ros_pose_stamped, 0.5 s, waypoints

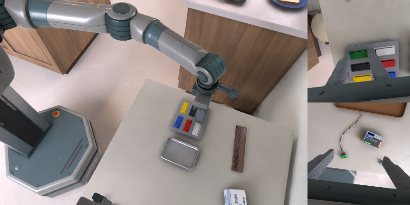R 698 -225 159, 0 0 -100, 0 -100 0, 128. L 840 274 22, 10 0 -100, 0 -100 0, 45. Camera 834 -151 791, -21 44 -87, 92 40 -1
right_pose: {position: {x: 0.6979, y: -0.2250, z: 0.1588}, orientation: {x: 1.000, y: 0.000, z: -0.001, w: 0.001}}
right_gripper: {position: 0.1280}
left_pose: {position: {x: 0.8403, y: 0.2737, z: 0.0222}, orientation: {x: -0.999, y: -0.001, z: -0.048, w: 0.001}}
left_gripper: {position: 0.0453}

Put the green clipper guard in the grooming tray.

right_pose: {position: {x: 0.6980, y: -0.2255, z: 0.1586}, orientation: {x: 1.000, y: 0.000, z: 0.000, w: 0.001}}
left_pose: {position: {x: 0.8403, y: 0.2737, z: 0.0282}, orientation: {x: -0.999, y: -0.001, z: -0.047, w: 0.001}}
left_gripper: {position: 0.0603}
